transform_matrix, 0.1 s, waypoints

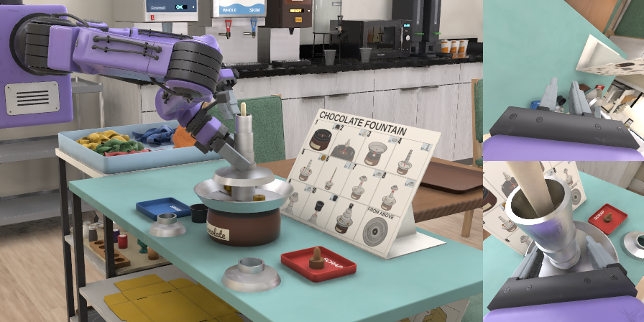R 496 -260 185, 62 -46 -64, -60 -80 0, 82. L 684 111 229, 9 -53 -84, 15 -83 54, 26. Base. Camera -310 -1543 537, 51 83 -23, 85 -53 0
right matrix: 0.515 -0.596 0.616 0.496 -0.379 -0.803 -0.460 -0.260 0.769 0.003 -0.639 0.185; gripper: 0.082
left matrix: 0.984 0.153 0.092 0.684 0.178 -0.829 -0.531 0.111 -0.005 0.538 -0.843 0.229; gripper: 0.026
base: 0.000 0.000 0.000

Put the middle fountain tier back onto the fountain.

right matrix: 0.521 -0.595 0.611 0.468 -0.383 -0.804 -0.456 -0.241 0.763 0.003 -0.647 0.212
left matrix: 0.984 0.148 0.095 0.684 0.176 -0.831 -0.528 0.111 0.001 0.537 -0.844 0.229
